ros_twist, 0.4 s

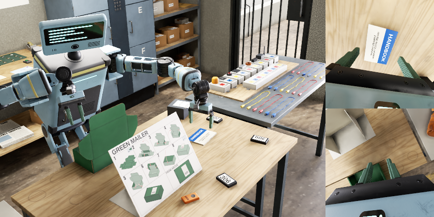R 500 -235 301, 42 -8 -91, -15 -99 2, 40. L 650 396 90, 1 -1 -100, -98 -22 -1, 110. Base. Camera 1813 -872 1021, -68 59 -44, 67 74 -5

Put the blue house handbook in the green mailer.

right_twist: {linear: {x: 0.000, y: 0.000, z: 0.000}, angular: {x: 0.00, y: 0.00, z: 0.00}}
right_gripper: {position: 0.040}
left_twist: {linear: {x: 0.000, y: 0.018, z: -0.135}, angular: {x: 0.00, y: 0.00, z: 0.00}}
left_gripper: {position: 0.110}
cmd_vel: {linear: {x: 0.000, y: 0.000}, angular: {z: 0.000}}
